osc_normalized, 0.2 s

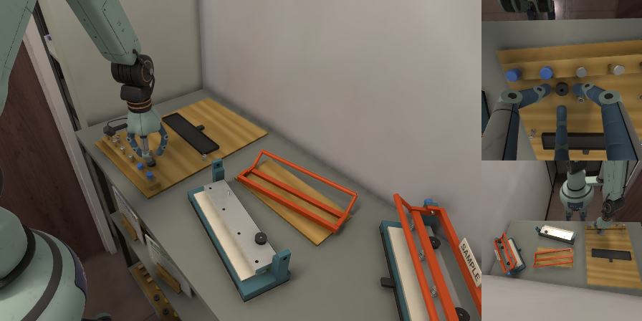R 364 206 47, 0 -1 -100, 50 86 -1, 38, tips 0 -27 146, 23 14 146, -24 13 147. Base. Camera 97 -504 614, 50 59 -63, 77 -63 3

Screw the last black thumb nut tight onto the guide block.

[0.000, 0.001, -0.032, 0.009, -0.010, 0.015, 0.46, 0.000, 0.000, 0.000, 0.000, 0.000, 0.000, 0.000, 0.000, 0.000, 0.000, 0.000, 0.000]
